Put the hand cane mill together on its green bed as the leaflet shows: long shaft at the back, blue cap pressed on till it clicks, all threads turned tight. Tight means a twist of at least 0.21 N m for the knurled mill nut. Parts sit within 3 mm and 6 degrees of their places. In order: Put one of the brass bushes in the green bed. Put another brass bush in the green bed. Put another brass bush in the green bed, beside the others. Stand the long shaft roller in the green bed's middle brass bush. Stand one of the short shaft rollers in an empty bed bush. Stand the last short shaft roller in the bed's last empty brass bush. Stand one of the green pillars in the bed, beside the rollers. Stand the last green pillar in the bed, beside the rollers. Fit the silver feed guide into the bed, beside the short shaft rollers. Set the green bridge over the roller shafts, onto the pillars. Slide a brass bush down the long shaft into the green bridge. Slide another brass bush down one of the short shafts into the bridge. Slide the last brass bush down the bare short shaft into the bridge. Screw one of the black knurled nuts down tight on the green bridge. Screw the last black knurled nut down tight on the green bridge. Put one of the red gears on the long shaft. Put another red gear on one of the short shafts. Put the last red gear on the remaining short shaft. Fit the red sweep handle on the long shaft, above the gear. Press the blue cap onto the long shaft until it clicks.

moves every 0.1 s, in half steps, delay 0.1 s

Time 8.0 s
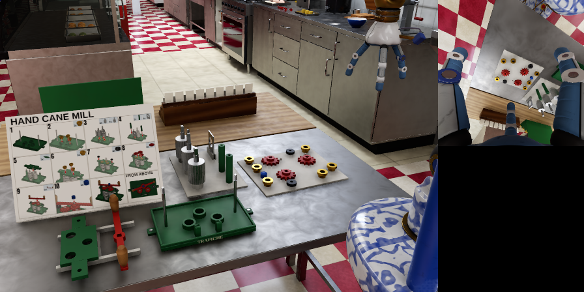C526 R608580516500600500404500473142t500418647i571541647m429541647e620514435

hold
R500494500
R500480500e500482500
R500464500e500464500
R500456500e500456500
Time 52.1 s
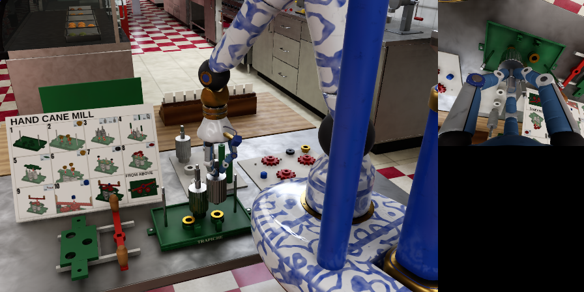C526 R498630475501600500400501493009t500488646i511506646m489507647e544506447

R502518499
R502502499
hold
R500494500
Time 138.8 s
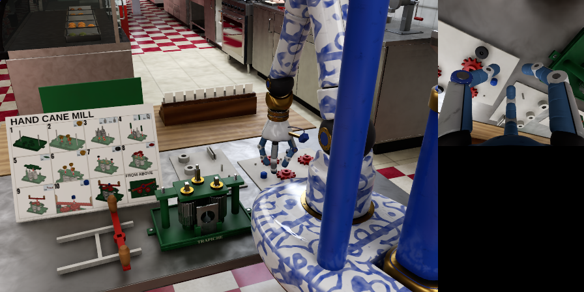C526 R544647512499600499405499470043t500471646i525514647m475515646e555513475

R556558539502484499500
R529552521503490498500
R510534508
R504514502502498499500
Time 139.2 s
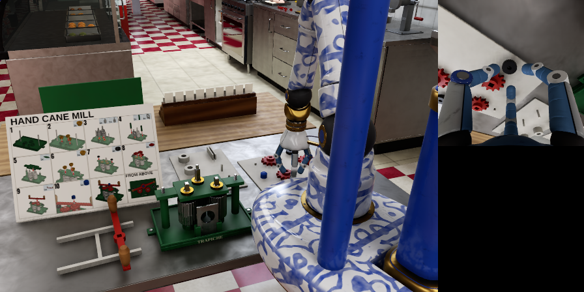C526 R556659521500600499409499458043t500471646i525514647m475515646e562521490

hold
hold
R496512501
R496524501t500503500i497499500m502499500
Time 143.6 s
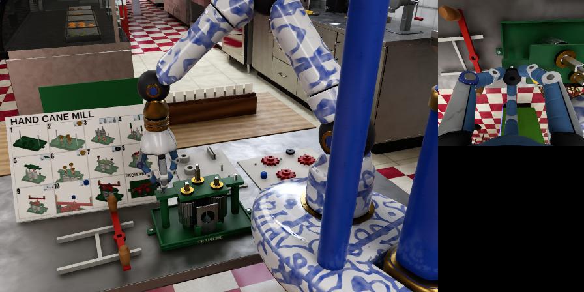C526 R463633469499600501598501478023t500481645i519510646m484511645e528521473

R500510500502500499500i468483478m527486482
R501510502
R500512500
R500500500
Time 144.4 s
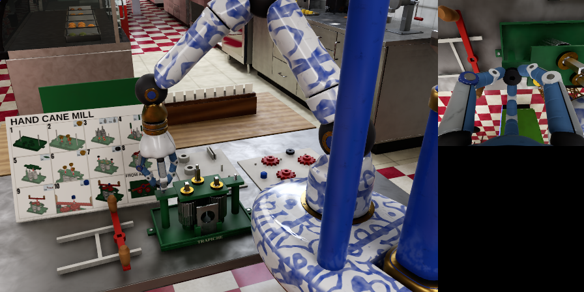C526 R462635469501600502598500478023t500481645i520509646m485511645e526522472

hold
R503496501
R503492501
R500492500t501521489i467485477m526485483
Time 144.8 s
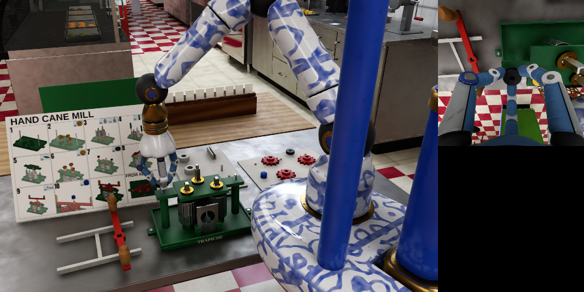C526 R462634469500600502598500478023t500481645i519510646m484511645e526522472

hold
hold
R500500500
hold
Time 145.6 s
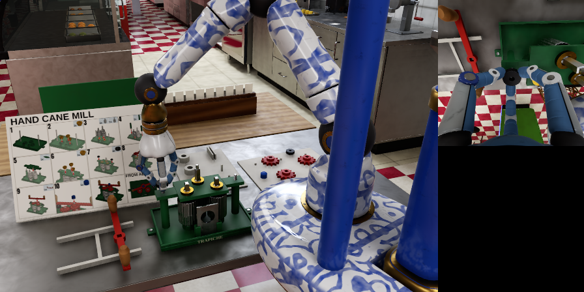C526 R462635469502600502598499478024t500481645i517511646m482510646e526522472

R500510500t501513494
R500510500t501515493i475486484m522491487
R500510500t501515493
R500508500t501515493i474485483m523491487
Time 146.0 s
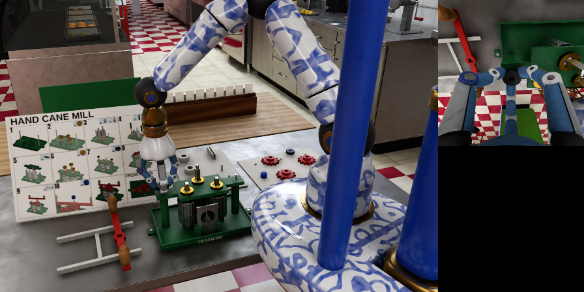C526 R462637469501600502598499478024t500481645i517511646m482510646e525523473

R500504500t501515493m524490487
Rt501516492i472484481m525489486
Rt501519490i470482478m528488483
Rt501520489i469481476m529487481
R498502501500508500500t501520489
R498502501500550500500t501520490i470482478m529487482
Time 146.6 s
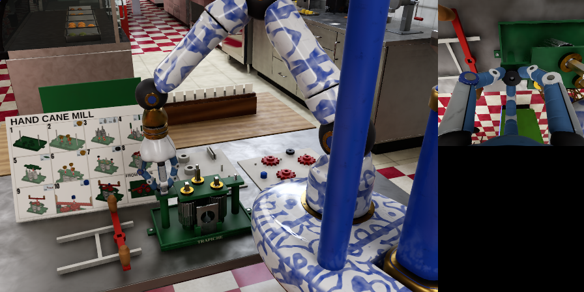C526 R462637469501600502598499478024t500482645i517511646m482510645e524523473

R499502503501594502500
R499502503503612501500
R501502502500616500500
R501502502500618500500
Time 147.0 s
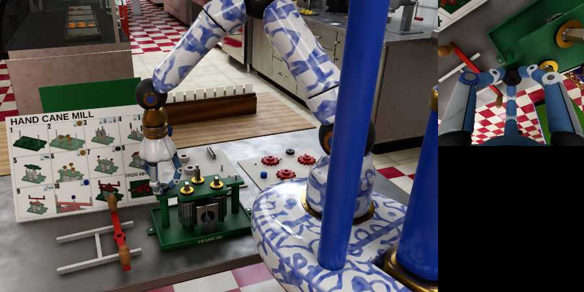C526 R462638469502600502577500436023t500482645i518511646m483511645e523522469

R501502502500618500500
R501502502500618500500
R501502502500616500500
R500502500500616500500t501520490i468484478m527487483
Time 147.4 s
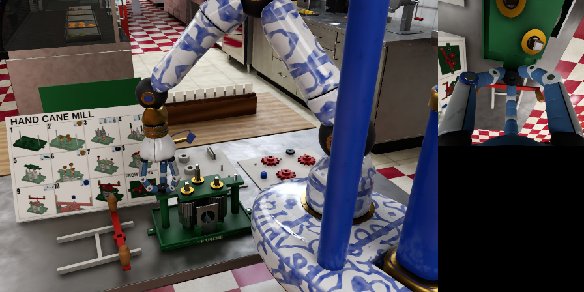C526 R463638469502600499487499401023t500481645i518510646m483511645e522520463

R500502500500618500500t501520489
R502502499500618500500e489496466
R500502500500618500500
R499502498500618500500
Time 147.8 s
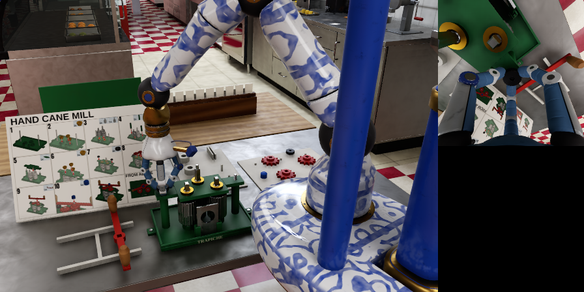C526 R463638469501600497415499448023t500481645i518510646m483510645e520519457

R499502498500618500500
R499502498500616500500
R499502498500616500500
R496502498501618502500t501520489i468483477
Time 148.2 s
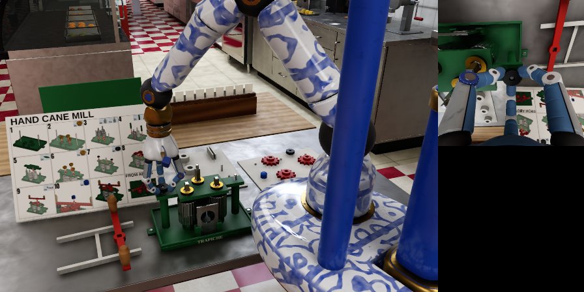C526 R463638469499600497406500533023t500481645i518510646m483510645e519518451

R496502498501618502500t501520489
R496502498500618500500t501520489i467482475
R496502498500616500500t501520489i467483476
R494502499501616502500t501520489i468483477m528488483
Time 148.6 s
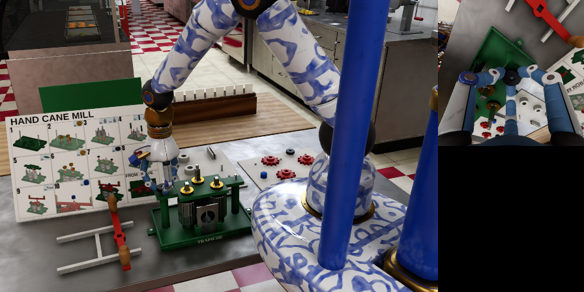C526 R463638469498600499456500590023t500481645i518511646m483510645e517519444

R496502501501618502500t501520490i469483478e484512455
R496502501500618500500t501519490i469482477
R496502501502618499500t501519490
R496500501502618499500t501519490i469483478
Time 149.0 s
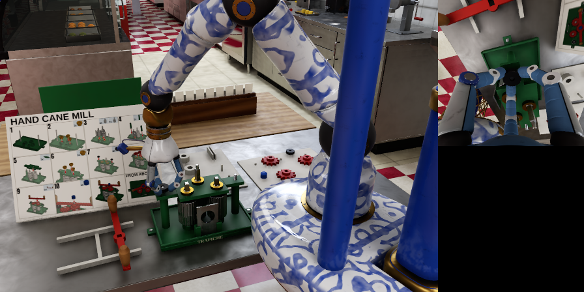C526 R463638468498600501552500585023t500481645i517511646m483510645e514521435

R496502501501616502500t501515493i475486484m522491488
R497502502501616502500t500505498i491495496m508496497
R497500502500610500500t500499500i500499500m500499500
R497500502502568499500t500499500i501500500m499500500
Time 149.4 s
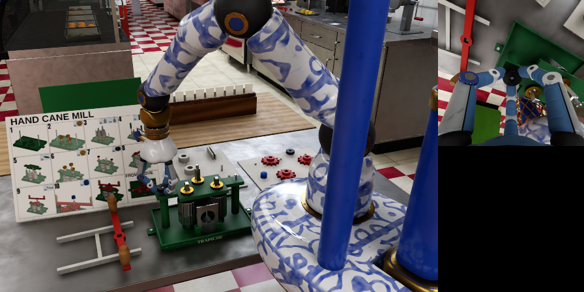C526 R463638469500600502599500513024t500481645i518511646m482511645e511524427

R498502501502524499500t500498500i501500500m499500500
Rt500498500i501501500m498500500
Rt500497500
Ri501501499m498501499
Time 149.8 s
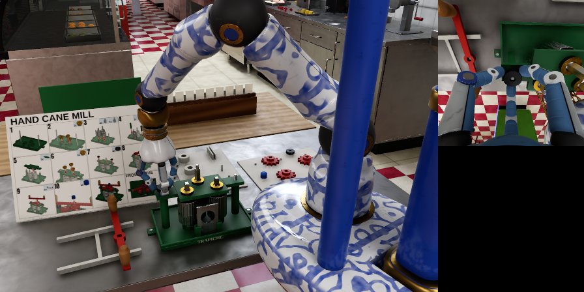C526 R462638469502600502599499483029t500479645i521512646m481512646e509526424

R500498500500492500500
R502496499500450500500
R503494498498406501500t500499500i501500500m499500500
R504492499498388501500t500498501i501500501m499500501
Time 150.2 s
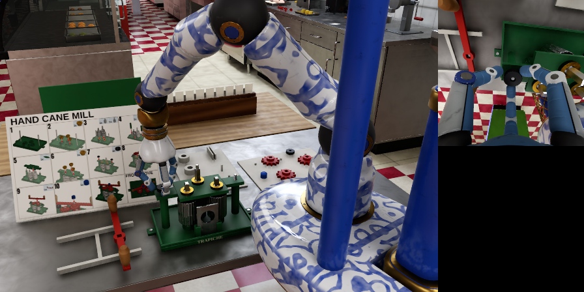C526 R462638469501600503600499499033t500477645i521513645m479513645e510525425

R502492499500386500500t500498501
R500494500500384500500t500498501i501500501m499501501
R503496501500384500500
R503498501500384500500t500499500
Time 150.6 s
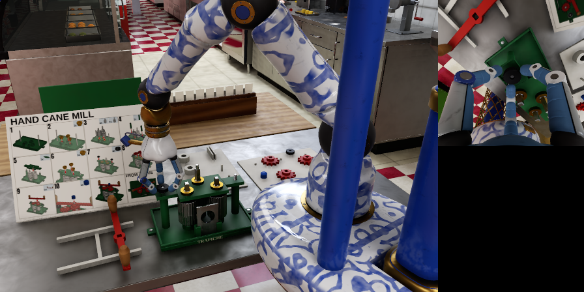C526 R463637468499600502573499569035t500475646i523513646m477513646e515520434

R503500501499384498500t500499500
R501500502499386498500e509494530
R501500502498386501500
R501500502498384501500
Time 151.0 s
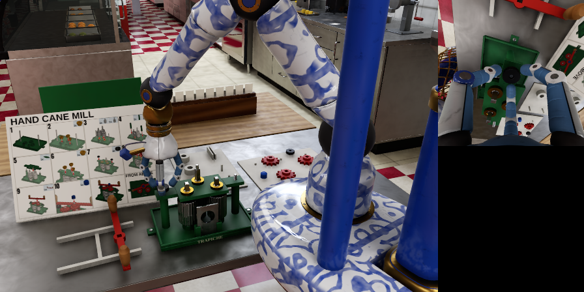C526 R463636469498600500481499598037t500473647i523513647m477513646e518518441

R501498502499384498500
R501498502499384498500
R499500503500386500500
R499500503500386500500
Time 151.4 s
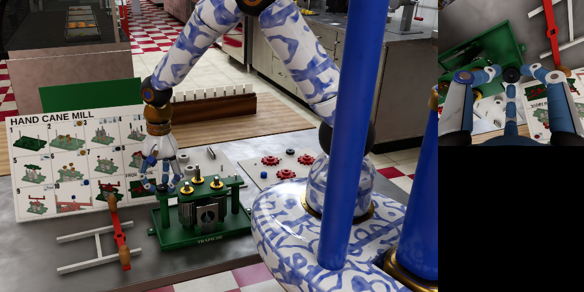C526 R463636469499600498418500557037t500473647i523513647m477513646e520518449

R498500501499384498500
R498500501499384498500
R500500500500386500500e503504522
R500500500500384500500
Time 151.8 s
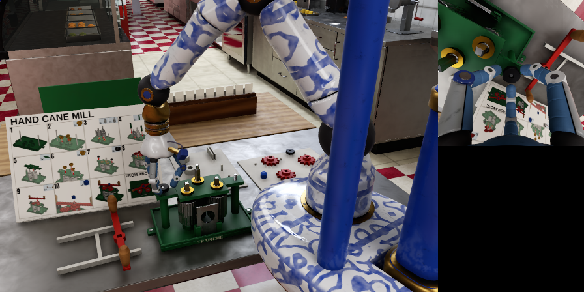C526 R463636469501600498408500461037t500473647i523513647m477513646e521518456

R498500501499384498500
R498500501499386498500
R497502499498386501500
R499504498498384501500
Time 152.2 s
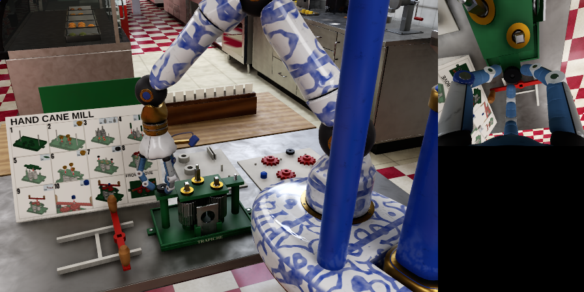C526 R463636469503600499472500404037t500473647i523513647m477513646e521520461

R499506498500384500500t500503500i497499500m502499500
R499506498500384500500t500505500i495498500m504498500e502508521
R500506500500394500500t500505500i495497500
R502504499500438500500t500505500i498499500m504498500
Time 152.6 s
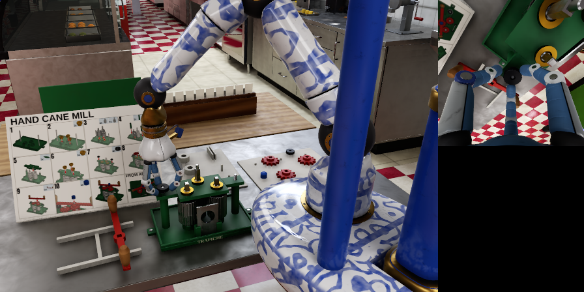C526 R462637469503600501557499418033t500476647i521513647m479513646e522521467

R500500500500492500500t500502499i496497498m502498499
R500500500500548500500t500508496i487491493m512494494
R501500502500590500500t500514493i480487488m519490489
R499500503501608502500t500518490i474486484m524486485
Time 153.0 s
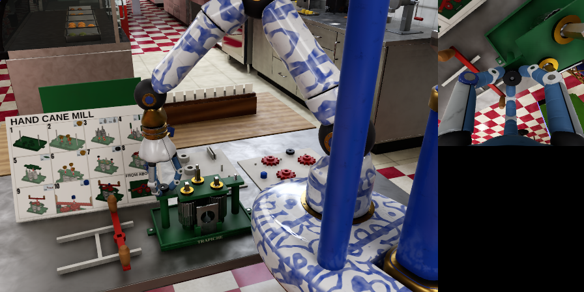C526 R462638469503600501572499431027t500480646i520512647m481511646e522522468

R501498502501614502500t500521489i470485481m526484483
R501498502500616500500i469484479m526484482
R501498502500616500500t500521488
R503498501500616500500
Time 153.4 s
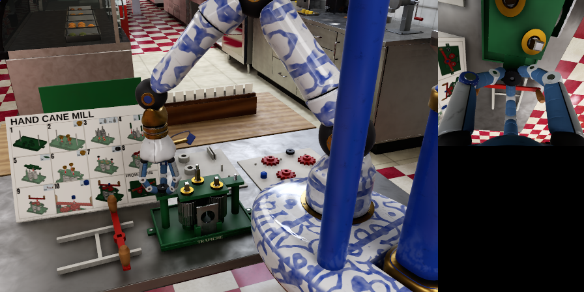C526 R463638469502600499498499400023t500482645i519510646m483509645e521520462

R502498499500616500500
R502498499500614500500
R502498499500614500500e494494466
R501498497502616499500
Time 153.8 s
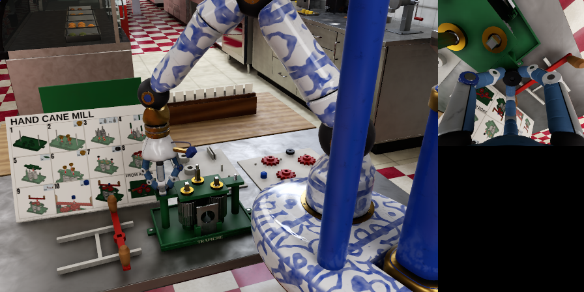C526 R463638469501600497414499448023t500482645i519510646m483509645e520519457

R501498497502616499500
R499498498501616502500
R499498498501616502500
R499498498500614500500
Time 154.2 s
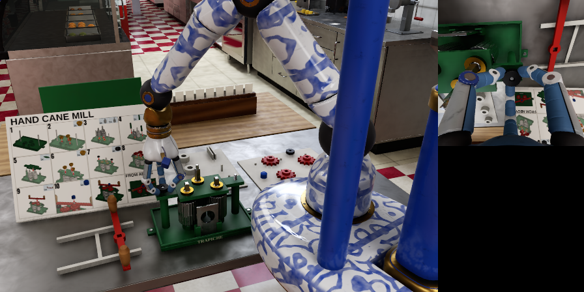C526 R463638469500600497403500524023t500482645i518510646m482508645e518519449

R499498498500614500500
R499498498500616500500i471484480m528487482
R497498499502616499500
R497498499502616499500
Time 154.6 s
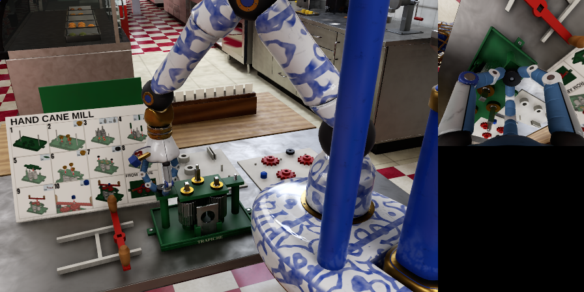C526 R463639468498600499467500595023t500482645i518511646m482508645e517519443

R497498499501616502500
R497498499501614502500e486512454
R497498499502614499500
R496498501502616499500
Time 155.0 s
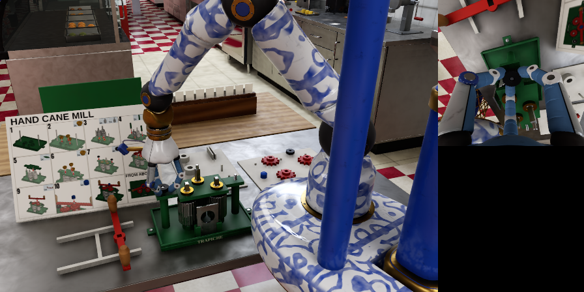C526 R463639468498600501553500585023t500482645i518511646m482509645e514521434

R497498502500616500500t500516492i477487486m522489488
R498498501501616502500t500505498i492495497m508496497
R498498501502608499500t500499500i501500500m500499500
R498498501500566500500t500499500m499500500
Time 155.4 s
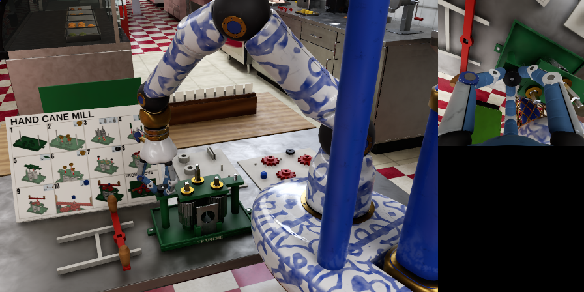C526 R463639469500600502599500512024t500482645i518511646m482510646e510525425

R499500503500522500500t500498499i500501499m498500499
Rt500497500i500501499m498500499
R502500499i501501499m498500499
R502500499500490500500
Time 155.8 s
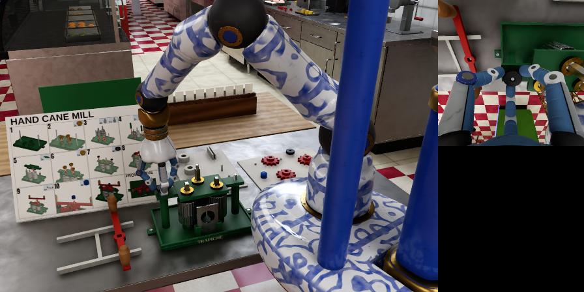C526 R462638469501600502598499482030t500479645i521512646m479511645e509527423

R502496499500450500500
R502494499500406500500t500499500i501500500
R503492501500388500500t500497501i501500501m499501501
R503492501500384500500t500498501
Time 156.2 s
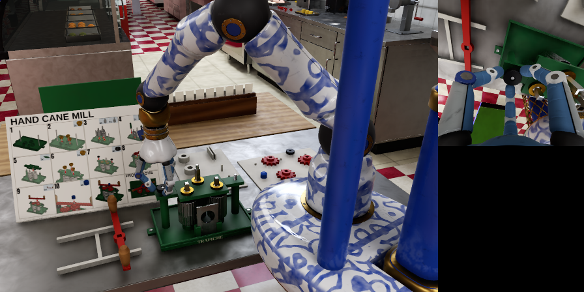C526 R463638468500600502598499520032t500478645i522513646m478511645e511524426

R503494501500384500500t500498501m499502501
R502496499500386500500t500498501
R501498502499386498500i501500500
R501500502499384498500
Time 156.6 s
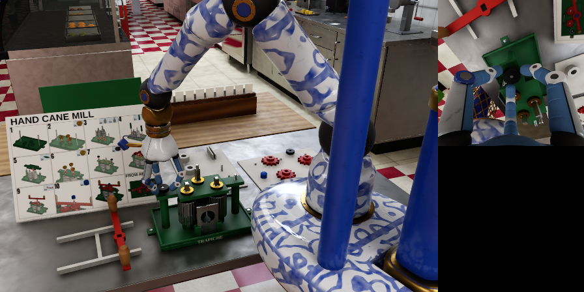C526 R463637468498600502546499589035t500475646i523513647m477512646e515520435

R501500502500384500500t500499500m499501501
R503498501498384501500e510496529
R503498501497386499500
R501500502499386498500
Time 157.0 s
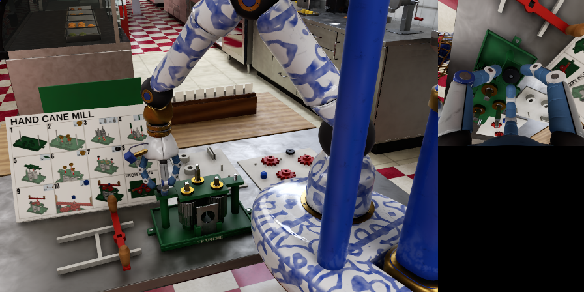C526 R463637469497600500460499592038t500473647i524513647m477513647e518518442

R499500503500384500500
R499500503500384500500
R498500501500384500500
R498500501499384498500
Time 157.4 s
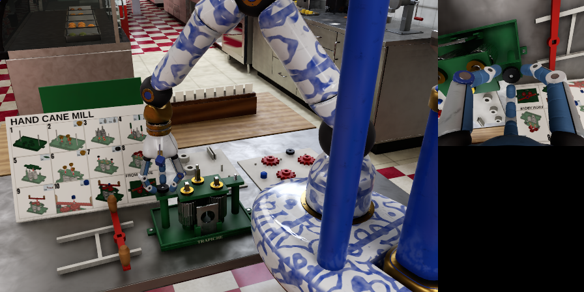C526 R463637469499600498404500527038t500473647i524513647m476513647e519518449

R498498501499386498500
R501500502500386500500
R500500500500384500500
R498500501499384498500
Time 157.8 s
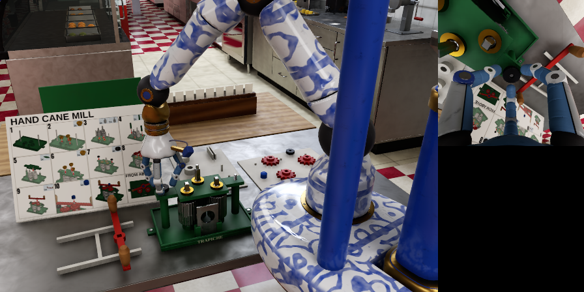C526 R463637469501600498419500442038t500473647i524513647m476513647e521519456

R498500501499386498500
R499502498500386500500e502504521
R499504498498384501500
R499506498499384498500t500503500i498499500m503498500
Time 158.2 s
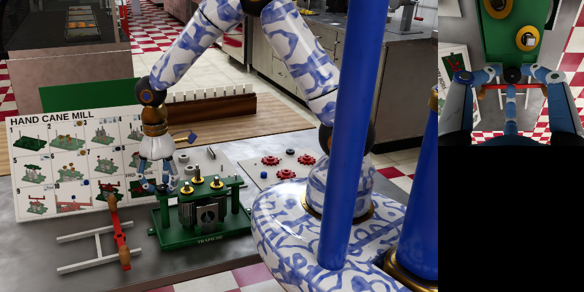C526 R463637469503600500494500400038t500473647i524513647m476513647e521520462

R500506500500386500500t500505500i496498500m505497500
R499506498500394500500t500505500i496498500m505497500
R499504498500438500500t500505500i496498500m505498500
R500500500500492500500t500502499i497498499m504498498
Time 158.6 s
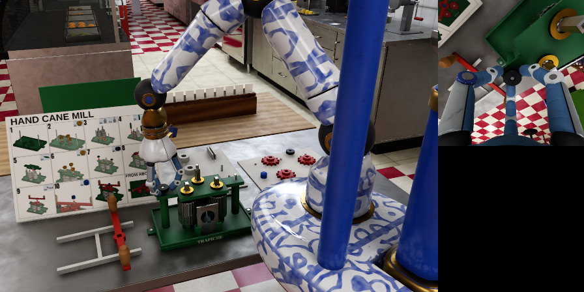C526 R462638469503600502572499431030t500478647i521512647m480511647e522522468

R501500502500548500500t500508496i487492494m513493493
R501500502500588500500t500513493i480488489m520489488
R501500502501608502500t500516492i476488486m523487486e493494468
R501498502501616502500t500519490i472486482m527485482
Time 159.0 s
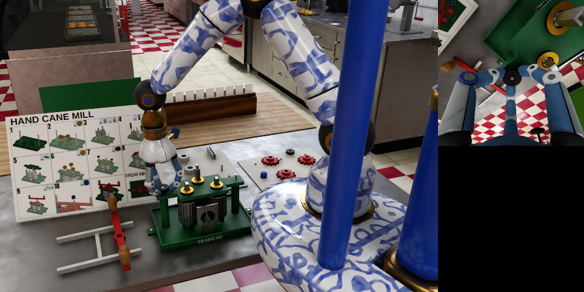C526 R462638469503600501551499414025t500481645i520510646m482510646e522521466

R501498502500616500500t500520489i471485481m528484481
R501498502500616500500t500521489i470485481
R503498501500616500500i470485480
R503498501500614500500
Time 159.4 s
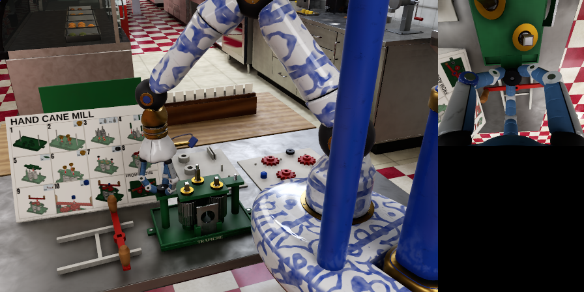C526 R463639469503600498465499406023t500482645i520510646m483509645e520520460

R502498499500614500500
R502498499501616502500
R501498497503616501500t500520489i470486481m527485482e494494463
R501498497500616500500
